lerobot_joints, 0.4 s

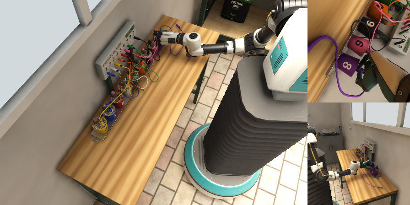R joints -6 24 85 -62 -21 7, 493 -455 83, 47 -85 -23, 87 49 -3, 2, tips 13 35 106, 18 59 109, 7 45 62, -10 43 55, -22 42 50. Torso joints 429. Base. Camera 469 579 1064, 3 -51 -86, -100 -5 -1
{"j1.pos": -5.7, "j2.pos": 23.6, "j3.pos": 84.9, "j4.pos": -62.0, "j5.pos": -20.7, "j6.pos": 6.5, "grip.pos": 2, "thumb_x.pos": 13.1, "thumb_y.pos": 34.8, "thumb_z.pos": 105.9, "index_x.pos": 18.4, "index_y.pos": 58.6, "index_z.pos": 109.1, "middle_x.pos": 6.6, "middle_y.pos": 45.3, "middle_z.pos": 62.3, "ring_x.pos": -10.2, "ring_y.pos": 43.0, "ring_z.pos": 55.3, "little_x.pos": -22.1, "little_y.pos": 42.2, "little_z.pos": 50.3, "t1.pos": 429.0, "forward.pos": 0.0, "left.pos": 0.0, "turn_left.pos": 0.0}

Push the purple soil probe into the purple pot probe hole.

{"j1.pos": -5.9, "j2.pos": 23.4, "j3.pos": 86.5, "j4.pos": -59.8, "j5.pos": -21.7, "j6.pos": 3.4, "grip.pos": 13, "thumb_x.pos": 16.3, "thumb_y.pos": 28.1, "thumb_z.pos": 106.9, "index_x.pos": 17.1, "index_y.pos": 66.0, "index_z.pos": 107.9, "middle_x.pos": 6.6, "middle_y.pos": 43.9, "middle_z.pos": 70.7, "ring_x.pos": -10.1, "ring_y.pos": 40.7, "ring_z.pos": 62.8, "little_x.pos": -21.2, "little_y.pos": 39.9, "little_z.pos": 56.5, "t1.pos": 429.2, "forward.pos": 0.0, "left.pos": 0.0, "turn_left.pos": 0.0}
